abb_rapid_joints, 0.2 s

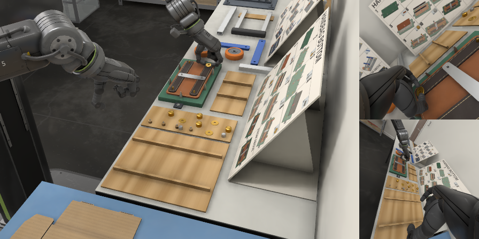R joints 114 70 -104 118 107 -57 -8, 457 -205 206, 0 1 -100, 57 82 1, 39, tips 13 4 97, 13 74 98, 5 37 63, -8 34 55, -18 33 50. L joints 93 69 -115 115 46 -48 66, 512 293 22, 0 -1 -100, -100 0 0, 9, tips 14 -24 91, 15 -53 91, 6 -38 53, -8 -35 47, -18 -35 42. Torso joints 647. Base. Camera 794 -787 663, -27 75 -61, 95 32 -2
T_ROB_R: MoveAbsJ [114.3,69.9,-103.7,118.3,106.9,-57.1,-8.4], vmax, fine, tool0;
T_ROB_R: g_MoveTo 38.6;
T_ROB_R: Set_thumb [13.0,4.3,96.6];
T_ROB_R: Set_index [12.7,74.1,97.6];
T_ROB_R: Set_middle [5.3,36.8,62.5];
T_ROB_R: Set_ring [-8.4,33.5,55.3];
T_ROB_R: Set_little [-18.2,32.9,49.8];
T_ROB_L: MoveAbsJ [93.2,68.8,-114.6,114.5,46.1,-48.3,65.9], vmax, fine, tool0;
T_ROB_L: g_MoveTo 8.8;
T_ROB_L: Set_thumb [14.5,-24.0,90.7];
T_ROB_L: Set_index [15.0,-52.8,91.4];
T_ROB_L: Set_middle [5.6,-38.0,52.9];
T_ROB_L: Set_ring [-8.0,-35.2,47.2];
T_ROB_L: Set_little [-18.3,-35.1,42.4];
Set_torso [647.3];
Set_base [0.0,0.0,0.0];

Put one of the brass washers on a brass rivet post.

T_ROB_R: g_MoveTo 39.1;
T_ROB_R: Set_thumb [13.3,3.5,96.2];
T_ROB_R: Set_index [13.3,74.0,97.5];
T_ROB_R: Set_middle [5.3,36.8,62.6];
T_ROB_R: Set_ring [-8.4,33.7,55.0];
T_ROB_R: Set_little [-18.0,33.0,49.5];
T_ROB_L: g_MoveTo 0.0;
T_ROB_L: Set_thumb [14.5,-27.0,89.7];
T_ROB_L: Set_index [15.0,-50.9,91.4];
T_ROB_L: Set_middle [5.7,-38.0,52.9];
T_ROB_L: Set_ring [-8.1,-34.5,48.0];
T_ROB_L: Set_little [-18.1,-35.1,42.2];
